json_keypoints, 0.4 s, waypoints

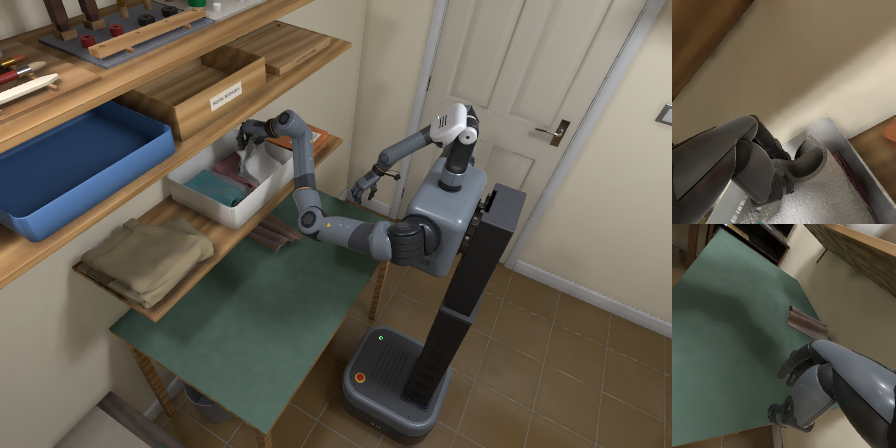R 428 -364 95, 1 0 -100, 59 81 0, 36, tips 17 20 124, 26 73 124, 6 73 125, -15 73 121. L 766 2 479, 40 7 -91, -90 -15 -41, 5, tips 10 -26 123, 23 -45 123, 6 -49 125, -13 -49 121. Base. Camera -58 998 1365, 29 -64 -71, -88 -47 7
{"right": {"points": [427.5, -363.3, 215.0, 411.9, -386.2, 94.9, 445.0, -341.0, 95.1], "thumb": [17.0, 20.4, 123.6], "index": [25.9, 73.1, 124.3], "middle": [5.6, 72.7, 124.5], "ring": [-14.9, 73.0, 121.2]}, "left": {"points": [717.5, -5.7, 588.2, 754.4, 0.4, 473.5, 776.7, 4.1, 483.6], "thumb": [10.4, -26.0, 122.8], "index": [23.3, -45.3, 123.1], "middle": [5.6, -49.1, 125.3], "ring": [-12.7, -49.0, 121.3]}, "base": [0.0, 0.0, 0.000]}

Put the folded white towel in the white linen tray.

{"right": {"points": [427.4, -363.3, 215.1, 411.8, -386.4, 95.0, 444.9, -340.9, 95.2], "thumb": [17.0, 19.8, 123.9], "index": [26.2, 73.7, 124.3], "middle": [5.6, 73.3, 124.5], "ring": [-15.4, 73.0, 121.1]}, "left": {"points": [762.3, 5.4, 552.2, 796.9, 7.2, 436.8, 815.5, 8.4, 444.2], "thumb": [20.3, -59.6, 110.5], "index": [22.4, -29.4, 114.7], "middle": [5.6, -37.3, 118.6], "ring": [-12.1, -47.4, 120.5]}}
